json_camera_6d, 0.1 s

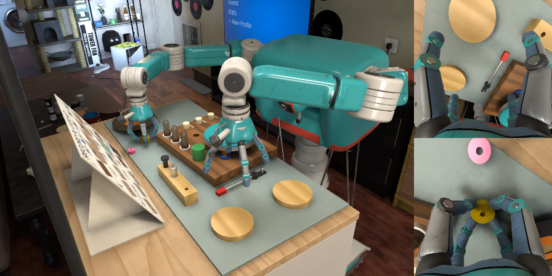R -215 -3 1163, 6 87 49, -25 -46 85, 29, tips 0 -21 123, 21 0 123, 0 21 122, -21 0 123. L 70 61 792, 5 87 49, -98 15 -16, 126, tips 0 73 123, 72 0 123, 0 -73 123, -72 0 123. Base. Camera 584, -6 -87 -49
{"right": {"position": [-0.215, -0.003, 1.163], "rotation": [-0.966, 0.175, -0.191, -0.252, -0.459, 0.852], "gripper": 0.029, "thumb": [0.000, -0.021, 0.123], "index": [0.021, 0.000, 0.123], "middle": [0.000, 0.021, 0.122], "ring": [-0.021, 0.000, 0.123]}, "left": {"position": [0.070, 0.061, 0.792], "rotation": [0.213, 0.465, -0.859, -0.976, 0.150, -0.160], "gripper": 0.126, "thumb": [0.000, 0.073, 0.123], "index": [0.072, 0.000, 0.123], "middle": [0.000, -0.073, 0.123], "ring": [-0.072, 0.000, 0.123]}, "base": [0.000, 0.000, 0.000]}

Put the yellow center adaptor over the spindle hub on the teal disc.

{"right": {"position": [-0.216, -0.030, 1.148], "rotation": [-0.966, 0.175, -0.192, -0.252, -0.459, 0.852], "gripper": 0.015, "thumb": [0.000, -0.012, 0.118], "index": [0.006, 0.000, 0.116], "middle": [0.000, 0.007, 0.117], "ring": [-0.006, 0.000, 0.116]}, "left": {"position": [0.070, 0.061, 0.793], "rotation": [0.213, 0.465, -0.859, -0.976, 0.150, -0.161], "gripper": 0.126, "thumb": [0.000, 0.072, 0.124], "index": [0.073, 0.000, 0.124], "middle": [0.000, -0.073, 0.123], "ring": [-0.073, 0.000, 0.124]}, "base": [0.000, 0.000, 0.000]}
